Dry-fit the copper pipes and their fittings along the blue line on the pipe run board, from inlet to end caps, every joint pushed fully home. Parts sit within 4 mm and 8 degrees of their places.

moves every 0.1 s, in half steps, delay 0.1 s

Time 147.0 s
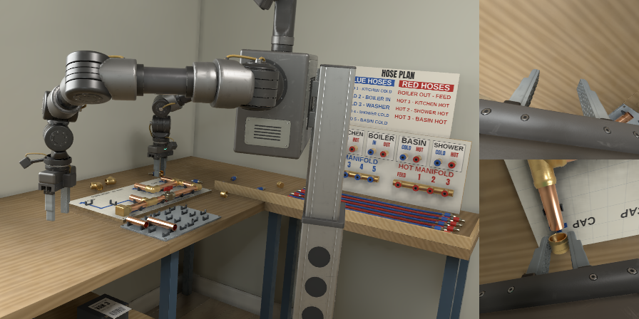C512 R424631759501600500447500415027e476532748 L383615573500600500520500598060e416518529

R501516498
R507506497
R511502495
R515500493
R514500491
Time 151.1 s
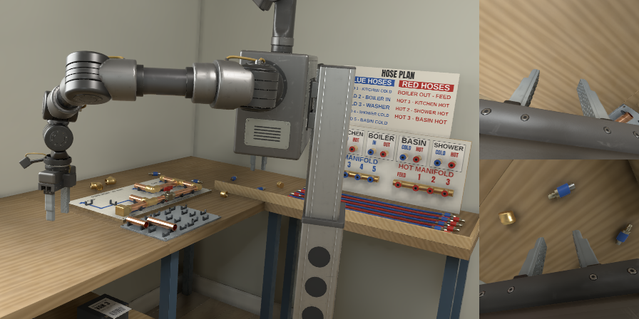C512 R532619772500600500412500452042e582517759 L383615573500600500520500598060e416518529

R601516517501516498500
R587528513501514498500
R565532510500512500500
R540526507500510500500
R518514503
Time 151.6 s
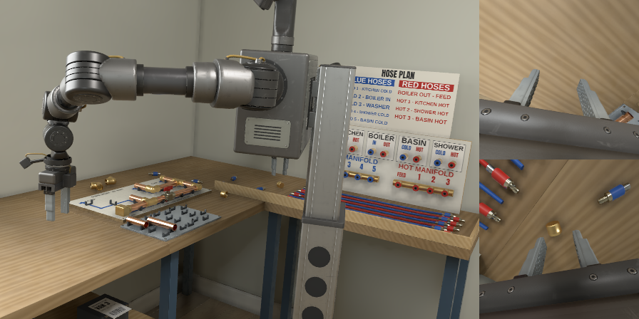C512 R551625774500600500407500463042e594516752 L383615573500600500520500598060e416518529

hold
hold
hold
R502514501500496500500
R502532501500492500500
R502546501500492500500e486522509 Le500502500
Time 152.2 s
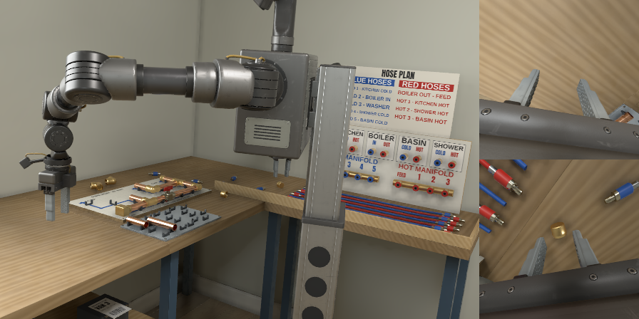C512 R552627775500600500407500462042e593517753 L383615573500600500520500598060e416518529

R500548500
R500540500
R500526500
R500514500
hold
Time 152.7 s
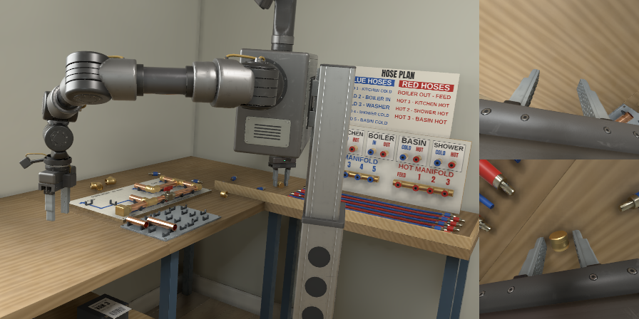C512 R552636775500600500409500460042e589521755 L383615573500600500520500598060e416518529

R501502498
hold
R500500500500500500460
R500500500500500500460
R500500500500500500460
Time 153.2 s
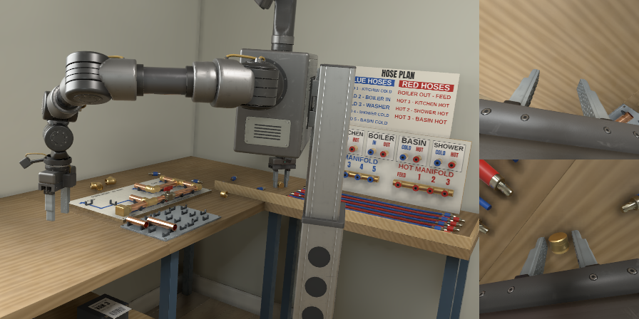C512 R553637775500600500408500460028e589521755 L383615573500600500520500598060e416518529

hold
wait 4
R498486499500498500500
R494468498500494500500
R480442493500484500500
R463426486500472500500
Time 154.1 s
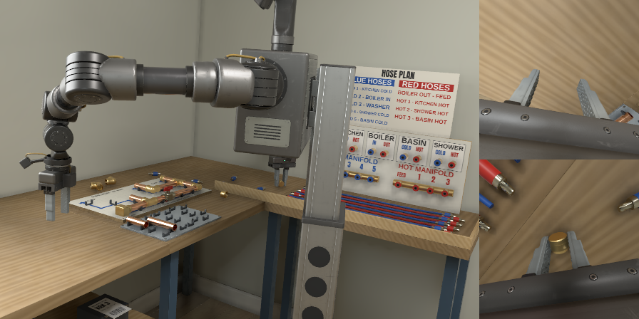C512 R552633775500600500410500457027e591519754 L383615573500600500520500598060e416518529

R442436478500462500500e489482505
R423460474500458500500
R410482471500456500500
R406494469498458499500
R407500467498458499500
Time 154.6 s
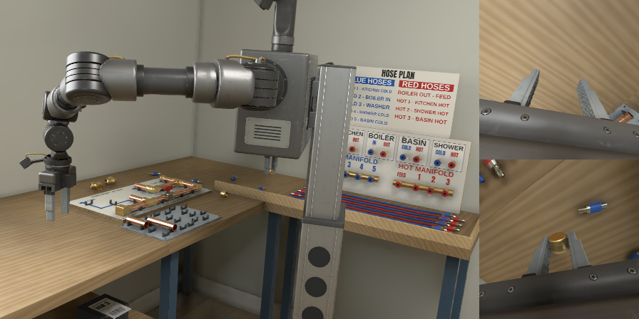C512 R535622769500600501428500431027e582517760 L383615573500600500520500598060e416518529

R406500466500458500500
R407500465499456502500
R407500467499458502500
R409500469500458500500
R409500469500458500500
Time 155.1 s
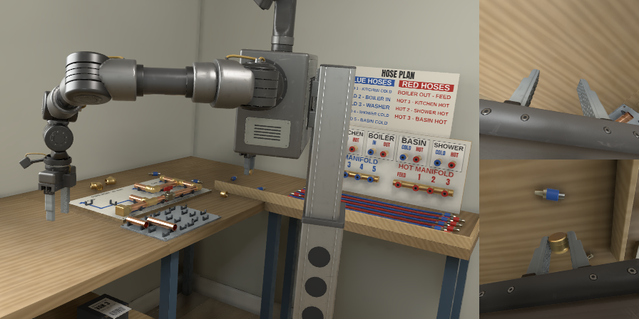C512 R512622761500600500457500410027e561519768 L383615573500600500520500598060e416518529

R407498467500458500500
R407498467500458500500
R406498466500458500500
R407500467500458500500e399506503
R407500467500458500500
